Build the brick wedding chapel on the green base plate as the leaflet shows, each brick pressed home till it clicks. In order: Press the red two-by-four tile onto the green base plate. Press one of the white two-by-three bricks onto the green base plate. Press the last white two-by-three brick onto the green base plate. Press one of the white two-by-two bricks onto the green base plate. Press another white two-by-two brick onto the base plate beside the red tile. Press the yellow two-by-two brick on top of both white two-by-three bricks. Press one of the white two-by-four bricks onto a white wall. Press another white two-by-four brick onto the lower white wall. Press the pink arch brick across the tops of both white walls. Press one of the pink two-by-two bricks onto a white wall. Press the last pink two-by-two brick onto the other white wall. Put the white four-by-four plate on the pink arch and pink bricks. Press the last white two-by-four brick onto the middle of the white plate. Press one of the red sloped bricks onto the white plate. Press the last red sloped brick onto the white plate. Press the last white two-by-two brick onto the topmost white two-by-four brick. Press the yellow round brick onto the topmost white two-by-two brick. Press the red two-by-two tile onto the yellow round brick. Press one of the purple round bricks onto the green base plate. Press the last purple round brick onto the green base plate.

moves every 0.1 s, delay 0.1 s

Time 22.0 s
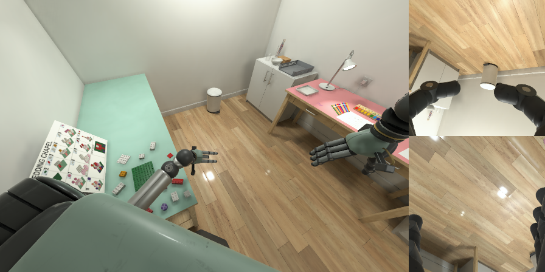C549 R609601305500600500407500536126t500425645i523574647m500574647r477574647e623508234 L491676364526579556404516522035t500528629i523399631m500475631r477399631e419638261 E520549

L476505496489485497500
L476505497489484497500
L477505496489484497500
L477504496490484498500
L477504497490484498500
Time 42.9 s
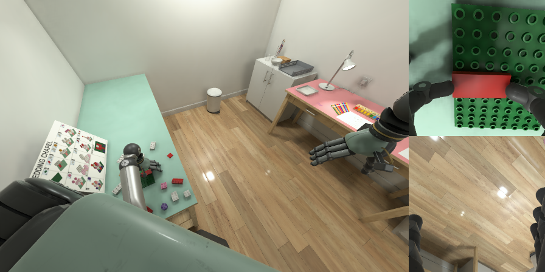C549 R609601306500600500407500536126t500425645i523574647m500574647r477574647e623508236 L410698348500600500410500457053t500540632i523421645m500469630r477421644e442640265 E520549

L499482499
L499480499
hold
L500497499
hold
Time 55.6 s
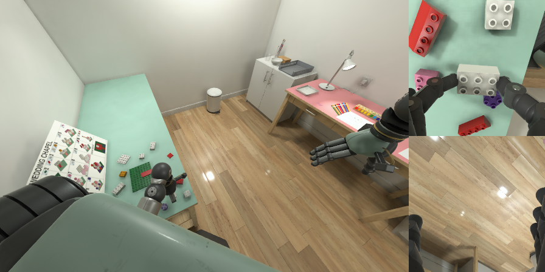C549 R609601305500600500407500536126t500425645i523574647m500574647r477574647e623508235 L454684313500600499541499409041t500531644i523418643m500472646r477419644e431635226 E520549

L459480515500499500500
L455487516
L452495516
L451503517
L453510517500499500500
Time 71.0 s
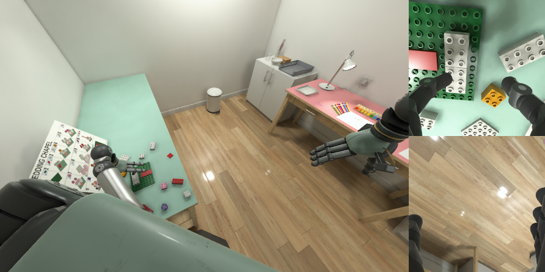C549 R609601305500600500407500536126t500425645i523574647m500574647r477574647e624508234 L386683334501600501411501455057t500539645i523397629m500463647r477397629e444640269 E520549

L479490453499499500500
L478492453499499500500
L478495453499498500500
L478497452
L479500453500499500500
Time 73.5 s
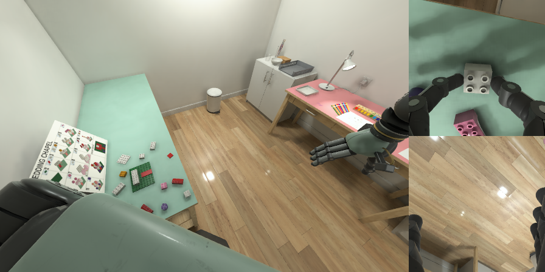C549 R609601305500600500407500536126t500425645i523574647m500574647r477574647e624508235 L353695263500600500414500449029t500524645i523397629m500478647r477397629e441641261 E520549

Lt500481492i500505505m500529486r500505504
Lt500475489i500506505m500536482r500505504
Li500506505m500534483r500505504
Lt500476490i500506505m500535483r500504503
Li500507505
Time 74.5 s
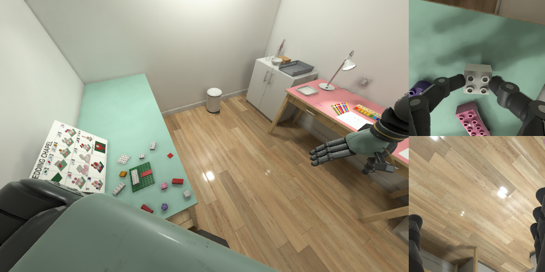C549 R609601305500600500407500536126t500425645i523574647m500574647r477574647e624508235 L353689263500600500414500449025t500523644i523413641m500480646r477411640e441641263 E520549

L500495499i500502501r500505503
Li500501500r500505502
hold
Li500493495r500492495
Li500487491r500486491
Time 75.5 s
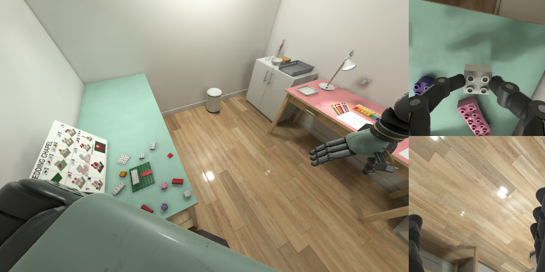C549 R609601305500600500407500536126t500425645i523574647m500574647r477574647e624508235 L353687263500600500414500449025t500523644i523398629m500480646r477399630e440641264 E520549

hold
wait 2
L502497507500495500500
L504493516500490500500
L507490523500486500500
L509489526500484500500
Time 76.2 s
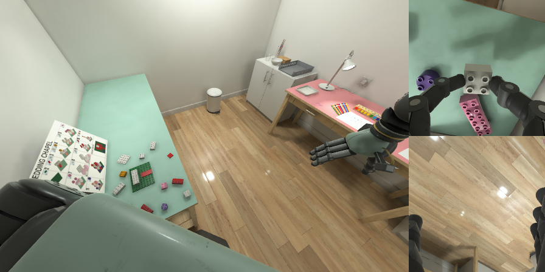C549 R609601305500600500407500536126t500425645i523574647m500574647r477574647e624508235 L354685266500600500418500443025t500523644i523397628m500480646r477397628e442641264 E520549

L510488528500483500500
L510489528500483500500
L511490528500483500500
L512490529500483500500
L513491531500483500500
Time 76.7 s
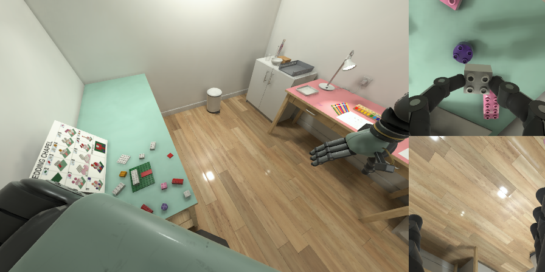C549 R609601305500600500407500536126t500425645i523574647m500574647r477574647e624508235 L360679281500600499440499420025t500523644i523397628m500480646r477397628e445641262 E520549

L514492530500483499500
L516493531500482499500
L517494532500482500500
L519495531501483500500
L520496531501483500500
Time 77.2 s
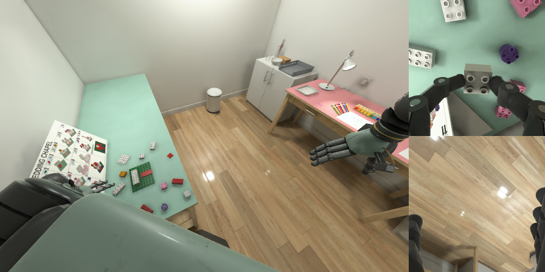C549 R609601305500600500407500536126t500425645i523574647m500574647r477574647e624508235 L368675299500600498470498405025t500523644i523397628m500480646r477397628e444641259 E520549

L521498531500483500500
L523501531500483499500
L525503531501483499500
L527505531501483500500
L529508530500483500500
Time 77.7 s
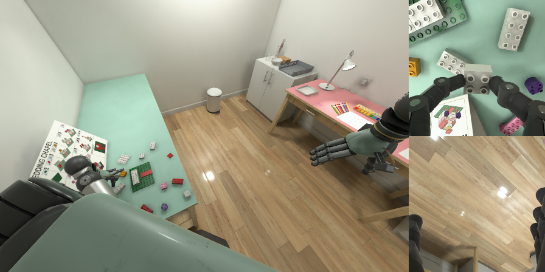C549 R609601305500600500407500536126t500425645i523574647m500574647r477574647e624508235 L381675316501600499502499400025t500523644i523397628m500480646r477397628e444641257 E520549

L531510529500483499500
L532513528501482499500
L532515527501483500500
L529515521500486500500
L523513515500489500500
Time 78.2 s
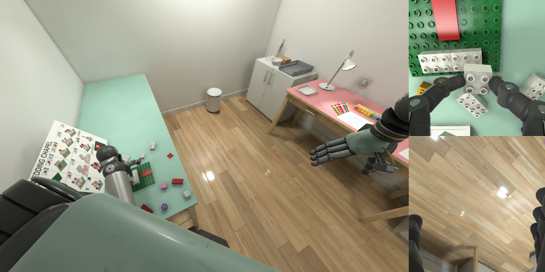C549 R609601305500600500407500536126t500425645i523574647m500574647r477574647e624508235 L399682332501600499534498406025t500523644i523397628m500480646r477397628e442641256 E520549

L512507507501494499500
L503502502
hold
hold
hold
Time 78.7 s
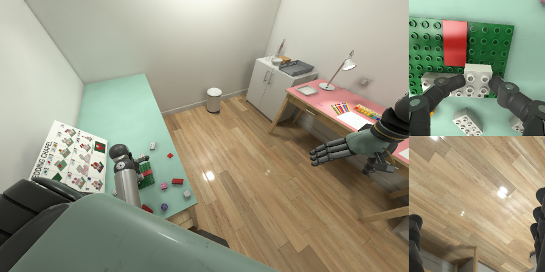C549 R609601305500600500407500536126t500425645i523574647m500574647r477574647e624508234 L405685337502600499544498410025t500523644i523397628m500480646r477397628e442641257 E520549

L500501498501500501500
L500504498
L500511499501500501500
L500517499
L499515499
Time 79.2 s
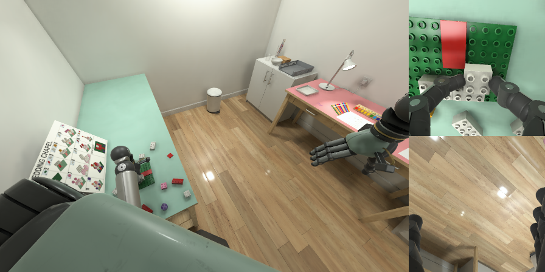C549 R609601305500600500407500536126t500425645i523574647m500574647r477574647e624508235 L405689337501600500544500410025t500523644i523397628m500480646r477397628e442641255 E520549

L498510500
L499505500
hold
hold
Lt500482493m500527488
L499500499t500494498m500510497
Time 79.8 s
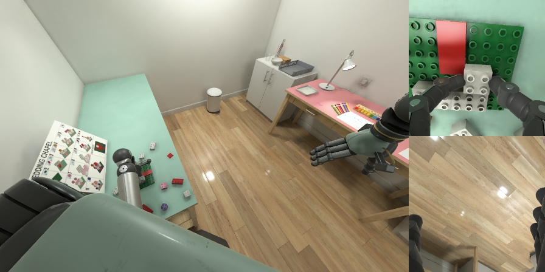C549 R609601305500600500407500536126t500425645i523574647m500574647r477574647e624508235 L405693337500600500544500410025t500523644i523397628m500480646r477397628e442641255 E520549

Lt500501500m500500501
Lm500499500
Lt500501500
Lm500500499
Lt500503500m500498500
Lt500505500m500496500
hold
Lt500502500m500497500
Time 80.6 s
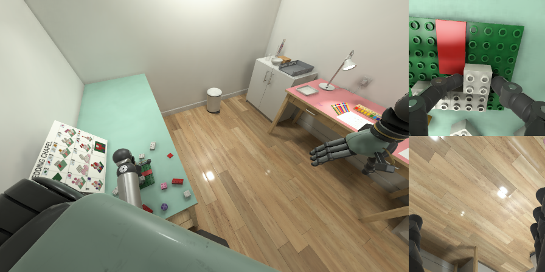C549 R609601305500600500407500536126t500425645i523574647m500574647r477574647e624508235 L405693336501600500544500410033t500527644i523397628m500476646r477397628e443641255 E520549

Li500500501m500498500r500500501
L500498499
L500497499
L500492499t500501500
L499486499
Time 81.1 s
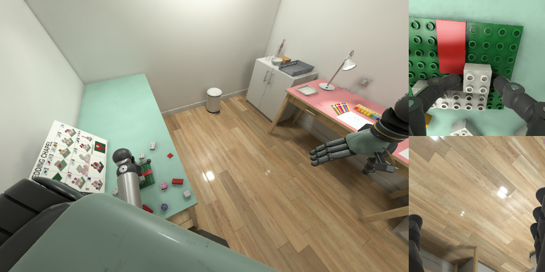C549 R609601305500600500407500536126t500425645i523574647m500574647r477574647e624508234 L405692336500600500544500410038t500529644i523398629m500473646r477397629e443641255 E520549

L499484499
L500487499
L500493499
hold
hold
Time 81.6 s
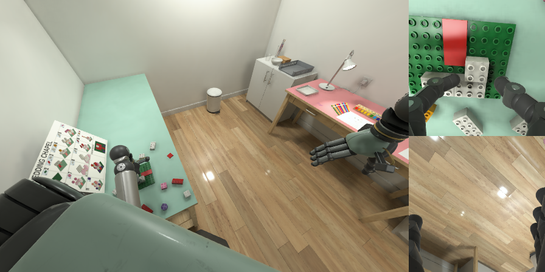C549 R609601305500600500407500536126t500425645i523574647m500574647r477574647e624508235 L405686336500600501544500410039t500530644i523399630m500473646r477397629e442641255 E520549

L500500499t500499500i500499499m500501500
Lt500496500m500504500
hold
Lt500496500m500504500
Lt500496500m500504500
Lm500504500
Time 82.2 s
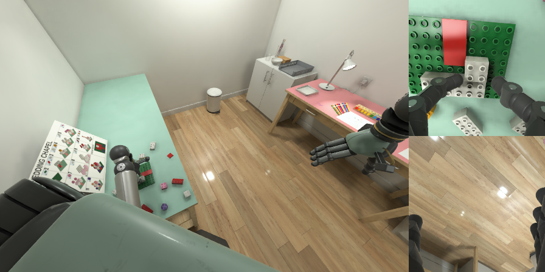C549 R609601305500600500407500536126t500425645i523574647m500574647r477574647e624508235 L405686336501600500544500410031t500526644i523399631m500477646r477397629e442641255 E520549

Lt500496500m500504500
Lm500504500
Lt500496501m500504501
Lt500496501m500504501
Lt500496500m500505500
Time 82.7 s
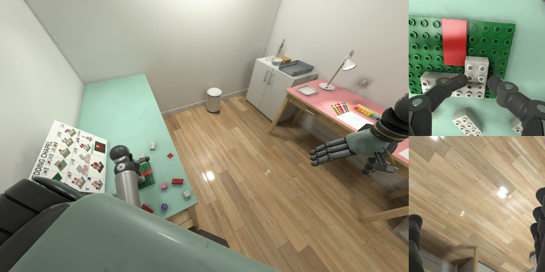C549 R609601305500600500407500536126t500425645i523574647m500574647r477574647e624508235 L405686336501600500544500410021t500521645i523399631m500482647r477397629e442641255 E520549

Lt500495500m500506500
Lt500495500m500506500
Lt500495500m500506500
Lt500495500m500506500
Lt500495500m500506500
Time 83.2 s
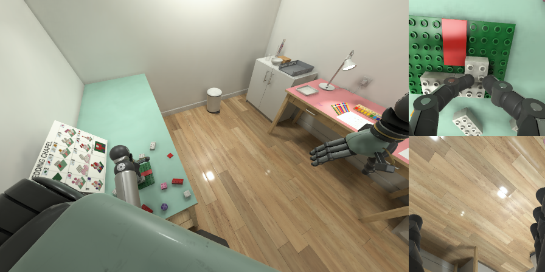C549 R609601305500600500407500536126t500425645i523574647m500574647r477574647e624508235 L405686336501600500544500410007t500515645i523399631m500490647r477397629e442641255 E520549

Lt500495500
Lt500495500
L500500499t500495500
L500505499499500501500t500499499m500504498
L500510499t500495497i500499499m500510495r500502502
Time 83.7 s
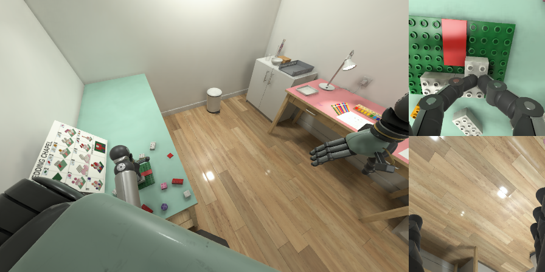C549 R609601305500600500407500536126t500425645i523574647m500574647r477574647e624508235 L405686336500600500544500410000t500509645i523399631m500494648r477397629e442641255 E520549

L499512499t500497498i500502502m500507497r500505504
L500511499i500503502r500505505
L501510499500500499500i500503502r500505504
L502511499t500493498i500502501m500510496r500505504
L502510499t500492497i500501500m500511495r500505504
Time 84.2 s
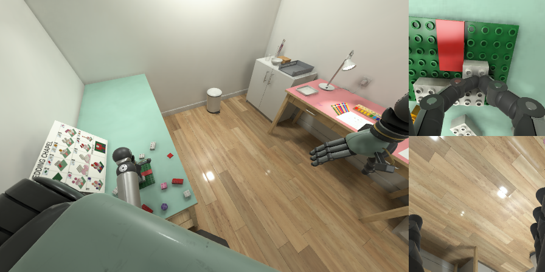C549 R609601305500600501407500536126t500425645i523574647m500574647r477574647e623508235 L405691337500600500544500410000t500510644i523406636m500497646r477403634e441641255 E520549

L501509499t500491497i500499499m500512495r500505504
L500506500i500499499m500513494r500504503
L500501500t500490496m500514493
L499497500500500500500i500498499m500515492
L499491500t500488495i500498499m500517491r500503502
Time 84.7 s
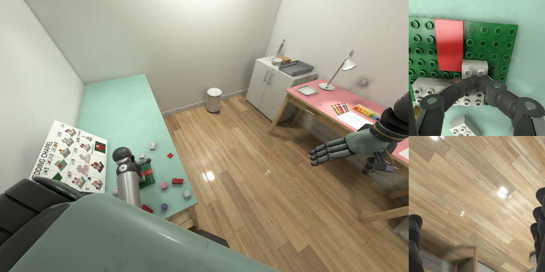C549 R609601305500600500407500536126t500425645i523574647m500574647r477574647e623508235 L405690336500600499544499410000t500509644i523411640m500497646r477409638e442641255 E520549

L498483499i500499499m500518490r500503502
L499478498i500501501r500504502
L499485498r500503502
Lr500504502
L499499500r500504502
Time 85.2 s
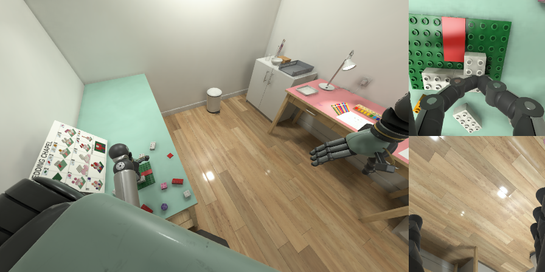C549 R609601305500600500407500536126t500425645i523574647m500574647r477574647e623508235 L405683336500600500544500410000t500509644i523411640m500497646r477413641e441641255 E520549

hold
L499499501t500492496i500502501m500514493r500504502
L498499506500501500500t500501498i500498499m500502497r500497498
L496498512500503501500t500518501i500493495m500481501r500487492
L494498518500504500500t500526501i500488491m500469501
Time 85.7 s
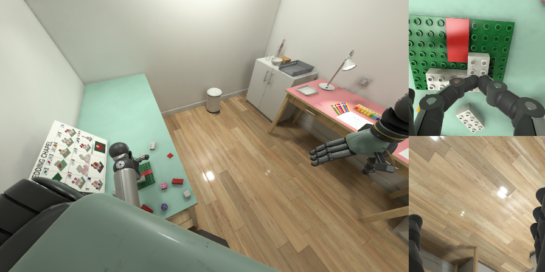C549 R609601305500600500407500536126t500425645i523574647m500574647r477574647e623508235 L405683338500600499543500410000t500510644i523411640m500496646r477416642e440641256 E520549

L492498521500504500500t500528501i500490492m500468502r500487491
L492499522500504500500i500492493m500479500r500492493
L492499523501504500500i500496496r500494495
L492500523501504500500t500504499i500496496m500497499r500496496
L492500522500504500500
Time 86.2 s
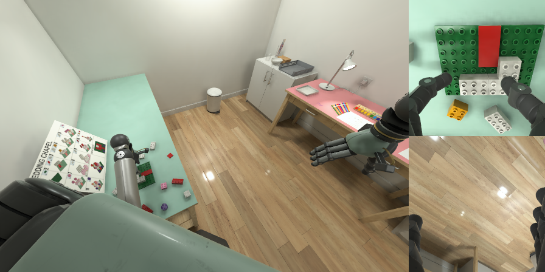C549 R609601305500600500407500536126t500425645i523574647m500574647r477574647e624508234 L401683350500600500536500407058t500539645i523401632m500463647r477401632e436640267 E520549

L493501521500504500500i500498498m500501500r500496497
L493502522501504500500
L492503523501505500500
L492504522501505500500r500499499
L492504522501504500500i500497498
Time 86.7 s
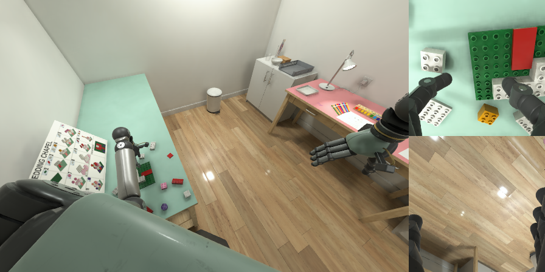C549 R609601305500600500407500536126t500425645i523574647m500574647r477574647e624508234 L397684363500600499527500404058t500539645i523402634m500463647r477397629e432637279 E520549

L493505522500504500500
L493505522500504500500i500496496
L493506520501504500500i500496497
L494506517501503500500
L495504513501503500500
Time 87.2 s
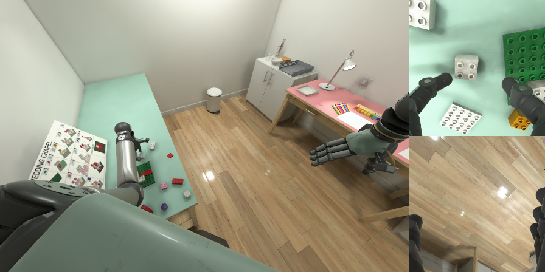C549 R609601305500600500407500536126t500425645i523574647m500574647r477574647e624508234 L394688375500600500520500402058t500539645i523399630m500463647r477398629e428632291 E520549

L497501507
hold
hold
hold
hold
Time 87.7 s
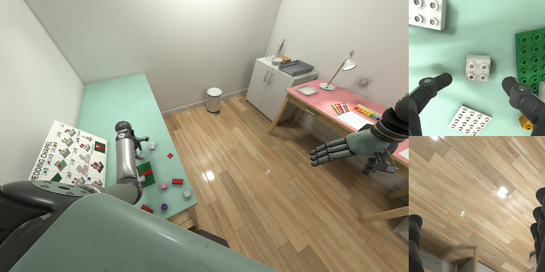C549 R609601305500600500407500536126t500425645i523574647m500574647r477574647e624508234 L393689378500600500518500402058t500539645i523398629m500463647r477398629e427630294 E520549

hold
L502507499t500497500m500504500
L503514499500499500500t500493500m500507500
L502514498t500490500m500510500
L500510499t500488500m500511500
L500506499t500489500m500512500
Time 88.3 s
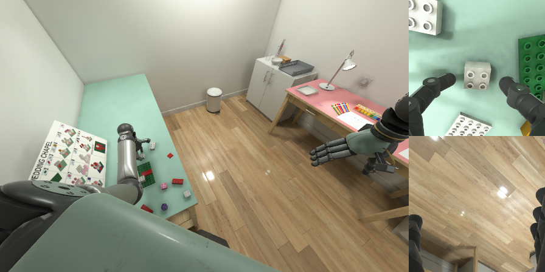C549 R609601305500600500407500536126t500425645i523574647m500574647r477574647e624508234 L393693378500600500519500402047t500534645i523398629m500469647r477398629e427631294 E520549

Lt500489500m500511500
Lt500496500m500505500
Lt500497499m500507498
Lt500488496i500504504m500521491r500504504
Lt500479491i500506505m500533483r500506505
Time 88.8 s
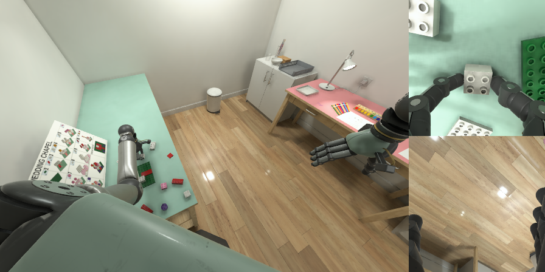C549 R609601305500600500407500536126t500425645i523574647m500574647r477574647e624508234 L393695378500600500519500402028t500525645i523398629m500479647r477398629e427631294 E520549

Lt500475489i500506505m500536480r500506505
L500498499t500475489i500506505m500536481r500506505
L500493499t500476490i500506505r500506505
L500488499i500507505r500507505
L500482499
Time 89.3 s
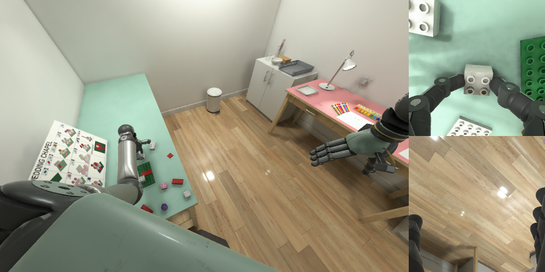C549 R609601305500600500407500536126t500425645i523574647m500574647r477574647e624508234 L394694378500600500519500402025t500523644i523405636m500481646r477405636e427631294 E520549

L500479499
L499486499i500504502r500504502
Li500505503r500505503
L500499499
Li500505503r500505503
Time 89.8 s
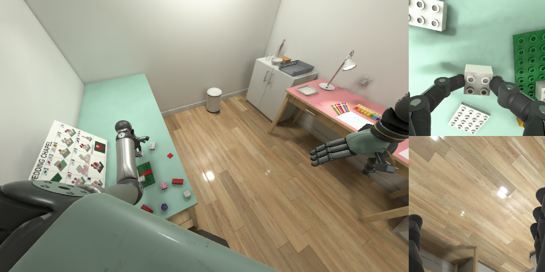C549 R609601305500600500407500536126t500425645i523574647m500574647r477574647e624508234 L393687378500600500519500402025t500523644i523413641m500481646r477413641e427631294 E520549

hold
hold
Li500490493r500490494
Li500487492r500488492
Li500487491r500489493
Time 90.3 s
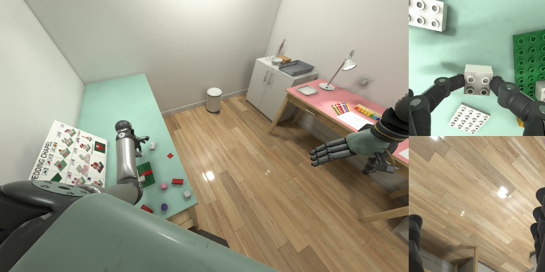C549 R609601305500600500407500536126t500425645i523574647m500574647r477574647e624508234 L393687378500600500519500402025t500523644i523413641m500481646r477412641e427631294 E520549

Li500489491r500495496
Li500495496r500495496
Lr500495496
Li500495496r500495496
hold
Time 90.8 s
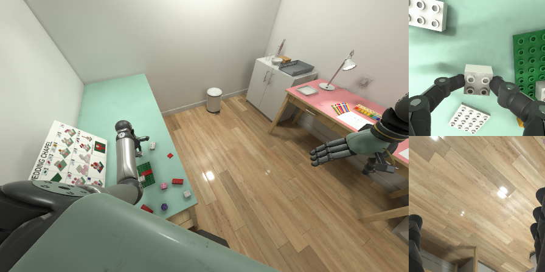C549 R609601305500600500407500536126t500425645i523574647m500574647r477574647e624508234 L393687378500600500519500402025t500523644i523401633m500481646r477406636e427631294 E520549

hold
L502495489500497500500
L504491479500494500500
L507491471500492500500
L508492465500490500500
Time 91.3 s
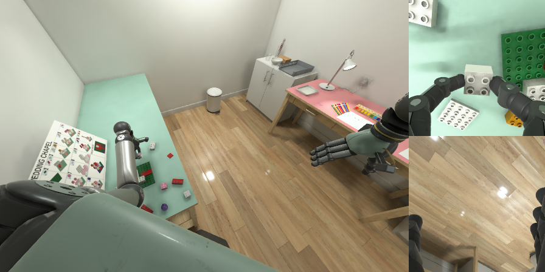C549 R609601305500600500407500536126t500425645i523574647m500574647r477574647e624508234 L394685372500600500525500403025t500523644i523399631m500481646r477404635e429633290 E520549

L508496462500489500500
L508501463499489500500
L507504469499491500500
L505505477500493500500
L502503487
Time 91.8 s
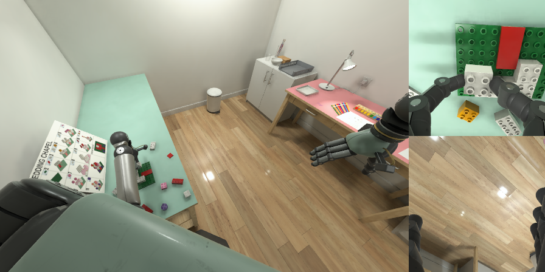C549 R609601305500600500407500536126t500425645i523574647m500574647r477574647e624508234 L398685354499600500542501409025t500523644i523399631m500481646r477404635e433639273 E520549

hold
hold
hold
L500503500499499500500
L500507500
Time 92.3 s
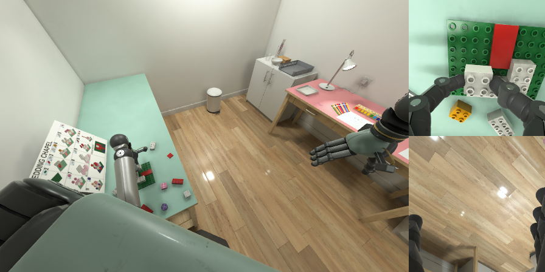C549 R609601305500600500407500536126t500425645i523574647m500574647r477574647e624508234 L398685352499600500544500410025t500523644i523399631m500481646r477404635e434639270 E520549

L500513500
L500517499
L499514498
L499510498
hold
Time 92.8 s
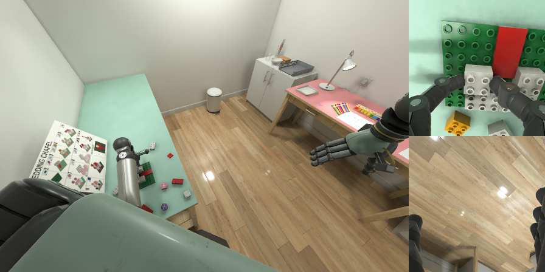C549 R609601305500600500407500536126t500425645i523574647m500574647r477574647e624508234 L398693352500600499545499411025t500523644i523399631m500481646r477404635e435639270 E520549

hold
L500502499
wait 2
L500502497
hold
L500502497
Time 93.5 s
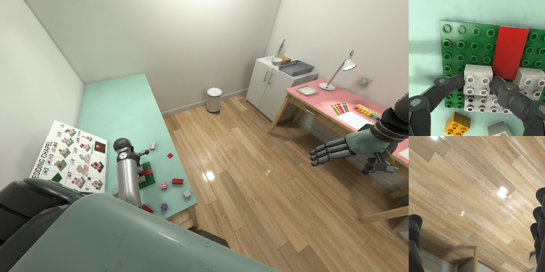C549 R609601305500600500407500536126t500425645i523574647m500574647r477574647e624508235 L398693352499600500545500411025t500523644i523399631m500480646r477404635e435639270 E520549

hold
hold
L500502496
hold
L500501497
L500501497
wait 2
Lt500488496i500498498m500520493r500497498
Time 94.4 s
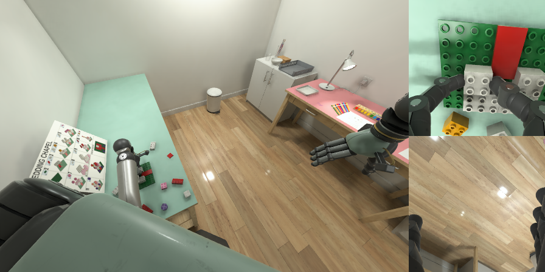C549 R609601305500600500407500536126t500425645i523574647m500574647r477574647e624508234 L398693351499600500545500411025t500523644i523399631m500480646r477404635e435640269 E520549

L500500498t500499500i500499500m500501500r500499500
Lt500501500i500501500m500499500
Li500501500r500501501
Lt500501500i500500501
Lt500501500i500499500m500501500
Lt500505500m500497500
